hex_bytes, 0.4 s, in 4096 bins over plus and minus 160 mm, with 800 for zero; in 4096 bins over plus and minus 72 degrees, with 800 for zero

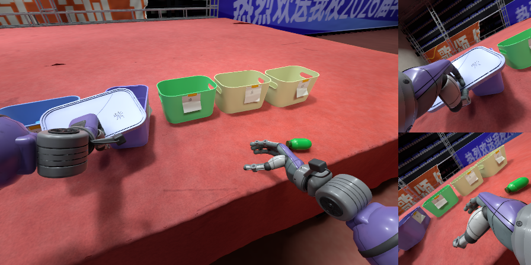R 156 379 361, -84 39 37, 40 0 91, 80, tips 15 -1 124, 21 94 125, 4 94 125, -13 95 122. L -274 334 382, -8 89 45, 46 43 -77, 2, tips 19 -34 107, 19 -57 107, 6 -45 62, -10 -43 56. Camera 477, 0 63 78, 100 0 0

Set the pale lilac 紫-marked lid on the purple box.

8008017FF8008008002B4800800800800800800800800800800800800A5D7377F67C175E69AFFF800800800800800800800800800800800800
